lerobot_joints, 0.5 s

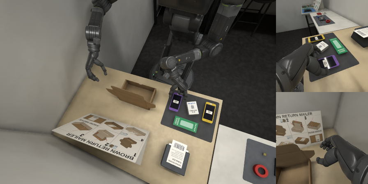R joints 52 49 -51 94 48 -53 73, 598 -227 1024, 21 54 -82, 93 -37 0, 40, tips 15 19 124, 21 74 126, 4 75 125, -12 75 122, -27 77 109. L joints 15 5 -34 96 -37 -106 131, 461 191 862, 54 8 -84, 14 -99 0, 44, tips 15 -6 125, 15 -87 125, 6 -44 74, -10 -40 66, -21 -39 60. Torso joints 385. Base. Camera 764 217 1637, -27 -31 -91, -50 86 -14
{"right_j1.pos": 52.2, "right_j2.pos": 48.8, "right_j3.pos": -51.5, "right_j4.pos": 93.7, "right_j5.pos": 48.4, "right_j6.pos": -52.7, "right_j7.pos": 73.3, "right_grip.pos": 42, "right_thumb_x.pos": 15.1, "right_thumb_y.pos": 19.2, "right_thumb_z.pos": 124.1, "right_index_x.pos": 20.9, "right_index_y.pos": 74.4, "right_index_z.pos": 125.6, "right_middle_x.pos": 4.1, "right_middle_y.pos": 74.7, "right_middle_z.pos": 125.3, "right_ring_x.pos": -12.4, "right_ring_y.pos": 75.2, "right_ring_z.pos": 121.8, "right_little_x.pos": -27.4, "right_little_y.pos": 76.9, "right_little_z.pos": 109.1, "left_j1.pos": 15.4, "left_j2.pos": 4.8, "left_j3.pos": -33.7, "left_j4.pos": 95.5, "left_j5.pos": -37.2, "left_j6.pos": -105.9, "left_j7.pos": 130.7, "left_grip.pos": 46, "left_thumb_x.pos": 15.3, "left_thumb_y.pos": -6.2, "left_thumb_z.pos": 124.6, "left_index_x.pos": 15.0, "left_index_y.pos": -87.3, "left_index_z.pos": 125.2, "left_middle_x.pos": 6.1, "left_middle_y.pos": -43.7, "left_middle_z.pos": 74.3, "left_ring_x.pos": -9.8, "left_ring_y.pos": -40.1, "left_ring_z.pos": 66.0, "left_little_x.pos": -21.3, "left_little_y.pos": -38.6, "left_little_z.pos": 59.8, "t1.pos": 385.1, "forward.pos": 0.0, "left.pos": 0.0, "turn_left.pos": 0.0}

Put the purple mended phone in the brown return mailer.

{"right_j1.pos": 52.2, "right_j2.pos": 48.8, "right_j3.pos": -51.5, "right_j4.pos": 93.7, "right_j5.pos": 48.4, "right_j6.pos": -52.7, "right_j7.pos": 73.3, "right_grip.pos": 42, "right_thumb_x.pos": 15.1, "right_thumb_y.pos": 18.4, "right_thumb_z.pos": 124.4, "right_index_x.pos": 20.9, "right_index_y.pos": 74.3, "right_index_z.pos": 125.7, "right_middle_x.pos": 4.1, "right_middle_y.pos": 74.6, "right_middle_z.pos": 125.4, "right_ring_x.pos": -12.4, "right_ring_y.pos": 75.1, "right_ring_z.pos": 121.7, "right_little_x.pos": -27.4, "right_little_y.pos": 76.7, "right_little_z.pos": 109.1, "left_j1.pos": 14.9, "left_j2.pos": 4.3, "left_j3.pos": -32.8, "left_j4.pos": 87.6, "left_j5.pos": -36.9, "left_j6.pos": -98.9, "left_j7.pos": 135.0, "left_grip.pos": 42, "left_thumb_x.pos": 14.4, "left_thumb_y.pos": -8.4, "left_thumb_z.pos": 124.7, "left_index_x.pos": 15.0, "left_index_y.pos": -85.0, "left_index_z.pos": 125.2, "left_middle_x.pos": 6.1, "left_middle_y.pos": -43.9, "left_middle_z.pos": 74.5, "left_ring_x.pos": -10.6, "left_ring_y.pos": -40.2, "left_ring_z.pos": 66.2, "left_little_x.pos": -21.3, "left_little_y.pos": -39.5, "left_little_z.pos": 59.3, "t1.pos": 385.1, "forward.pos": 0.0, "left.pos": 0.2, "turn_left.pos": 0.0}
